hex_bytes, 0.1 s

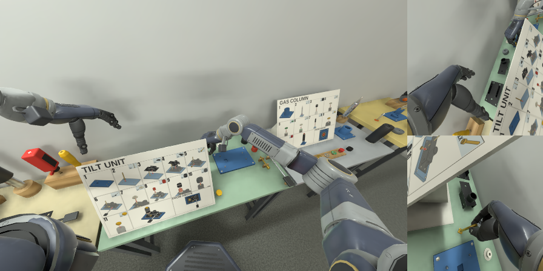R 20 541 412, 0 100 0, -92 0 39, 0, tips 15 37 124, 16 56 126, 6 44 67, -10 41 59, -21 40 54. L -320 308 295, 0 100 0, -41 0 -91, 96, tips 15 12 123, 21 -106 124, 4 -106 125, -13 -107 122, -28 -104 102. Base. Head 4 46. Camera 633, 0 72 70, 100 0 0

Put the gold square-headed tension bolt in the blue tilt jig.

7FF7FD7AC800800800FE9800800800800800800800800800800800800800800800800800800800800800000800800800800800800800800800800800800800800800800800800800800
